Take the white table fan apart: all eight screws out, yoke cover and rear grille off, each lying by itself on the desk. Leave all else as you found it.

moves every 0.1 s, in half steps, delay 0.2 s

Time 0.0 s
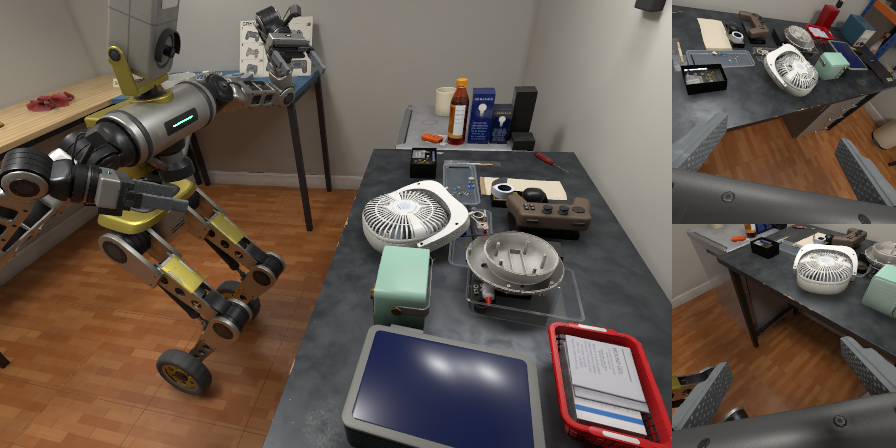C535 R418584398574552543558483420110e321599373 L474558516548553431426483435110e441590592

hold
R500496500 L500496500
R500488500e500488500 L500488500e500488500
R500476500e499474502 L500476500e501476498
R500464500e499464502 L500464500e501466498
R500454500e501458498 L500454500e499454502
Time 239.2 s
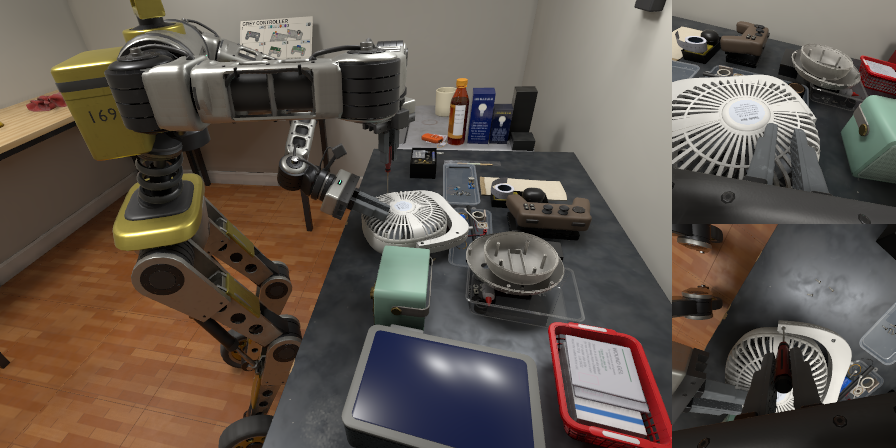C535 R521595444498600500588502548014e506534374 L517610412589539475472500404015e473563493

R501502498496622499500e500494500
R500502500496622499500
R499502502497620500500
R502500501498620499500
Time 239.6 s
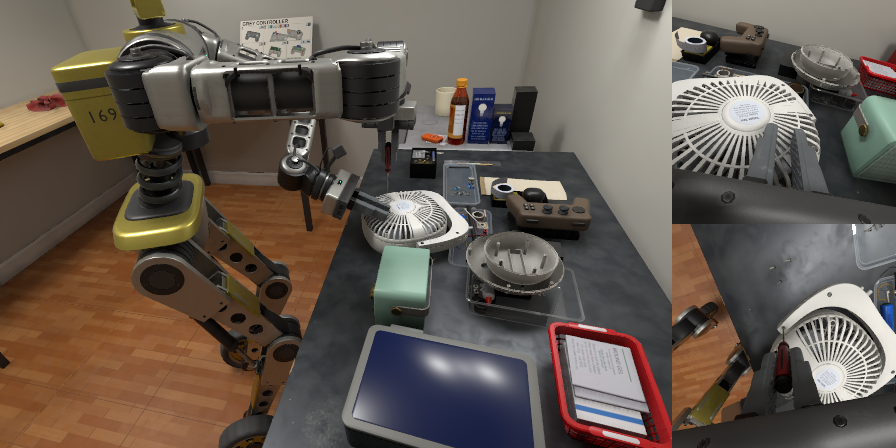C535 R521595444498600499592502461014e506534375 L517610412589538474472500404015e473563493

R502500501498622499500
R502502501497622500500
R502502501497620500500
R502502501497620500500e502492504
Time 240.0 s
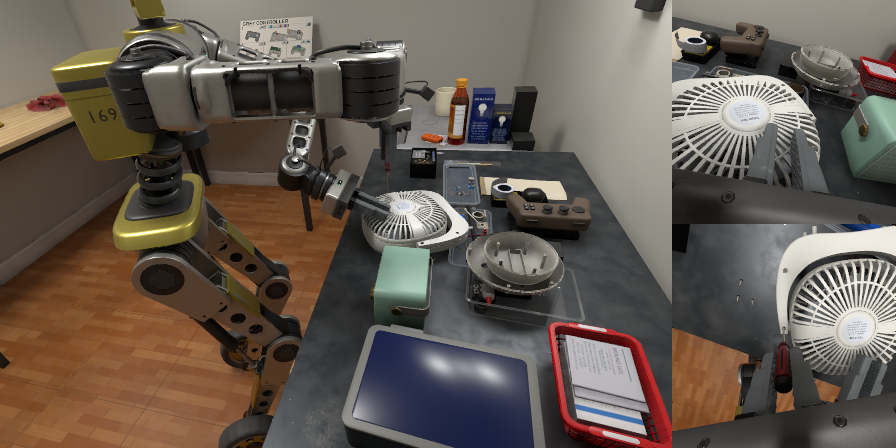C535 R521595445498600500527500404014e506534375 L517610412589538474472500404015e473563493

R502502501497622500500
R502500501497622500500
R502502501496620499500
R502506501496612499500
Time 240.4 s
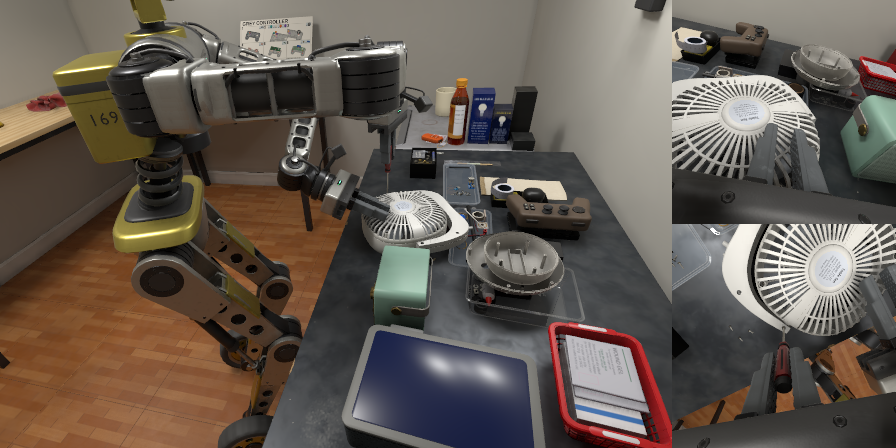C535 R521595445497600500442498419014e506533375 L517610412589538474472500404015e474563493

R501508498497572500500
R500512497
R500512497502504501500
hold
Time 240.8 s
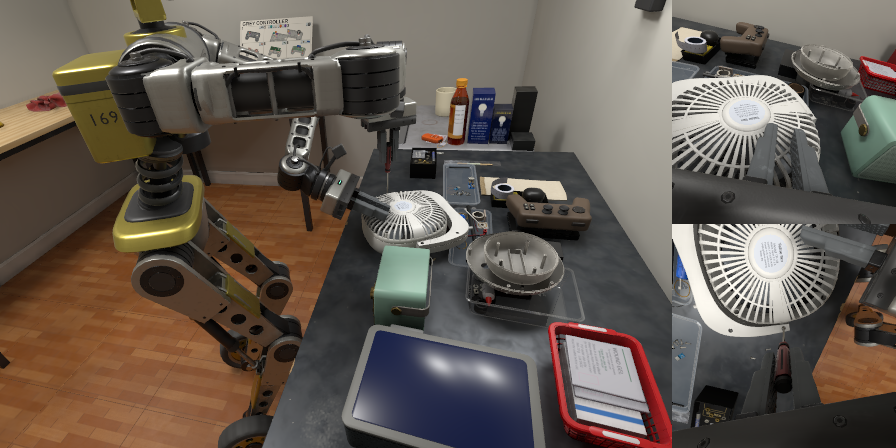C535 R521595445498600499405498470014e507533376 L517610412589538474472500404015e474563493

R500512497
R500512497499500502500
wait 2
R500512497500450503500
R500512497500400503500
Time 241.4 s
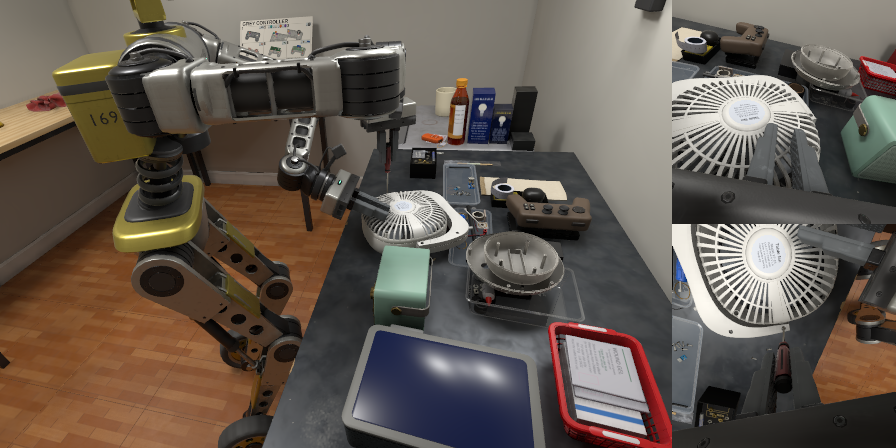C535 R521595445498600500404499471014e506533375 L517610412589538474472500404015e474563493

R498512496500378503500
R498512496500376503500
R498512496502376501500
R500512497500376503500
